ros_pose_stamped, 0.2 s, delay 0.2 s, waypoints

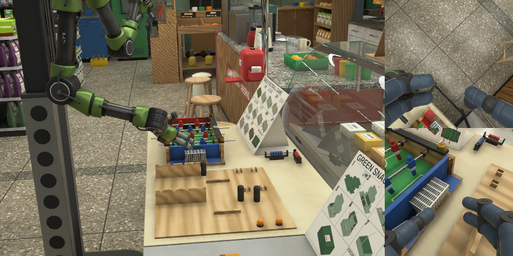R 431 -105 921, 68 38 -63, 58 -80 14, 36, tips 0 -27 145, 12 26 147, -12 26 147. L 266 706 1303, -22 26 -94, 76 65 0, 36, tips 0 27 129, 12 -26 130, -12 -26 131. Base. Camera 340 -1879 1559, 6 95 -31, 100 -8 -4
right_pose: {position: {x: 0.4314, y: -0.1054, z: 0.9211}, orientation: {x: -0.848, y: -0.306, z: -0.426, w: 0.071}}
right_gripper: {position: 0.0364}
right_thumb: {thumb_x: 0.0000, thumb_y: -0.0272, thumb_z: 0.1454}
right_index: {index_x: 0.0115, index_y: 0.0262, index_z: 0.1469}
right_middle: {middle_x: -0.0115, middle_y: 0.0264, middle_z: 0.1471}
left_pose: {position: {x: 0.2657, y: 0.7062, z: 1.3031}, orientation: {x: -0.412, y: -0.895, z: -0.073, w: 0.155}}
left_gripper: {position: 0.0361}
left_thumb: {thumb_x: 0.0000, thumb_y: 0.0274, thumb_z: 0.1292}
left_index: {index_x: 0.0115, index_y: -0.0258, index_z: 0.1304}
left_middle: {middle_x: -0.0115, middle_y: -0.0258, middle_z: 0.1307}
base: {forward: 0.0000, left: 0.0000, turn_left: 0.000}

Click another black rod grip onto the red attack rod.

right_pose: {position: {x: 0.4676, y: -0.1644, z: 0.8788}, orientation: {x: -0.854, y: -0.157, z: -0.490, w: 0.081}}
right_gripper: {position: 0.0370}
right_thumb: {thumb_x: 0.0000, thumb_y: -0.0279, thumb_z: 0.1461}
right_index: {index_x: 0.0115, index_y: 0.0254, index_z: 0.1468}
right_middle: {middle_x: -0.0115, middle_y: 0.0257, middle_z: 0.1470}
left_pose: {position: {x: 0.2668, y: 0.7059, z: 1.3029}, orientation: {x: -0.412, y: -0.895, z: -0.074, w: 0.155}}
left_gripper: {position: 0.0358}
left_thumb: {thumb_x: 0.0000, thumb_y: 0.0275, thumb_z: 0.1291}
left_index: {index_x: 0.0115, index_y: -0.0259, index_z: 0.1303}
left_middle: {middle_x: -0.0115, middle_y: -0.0258, middle_z: 0.1300}
base: {forward: 0.0003, left: 0.0000, turn_left: -0.001}
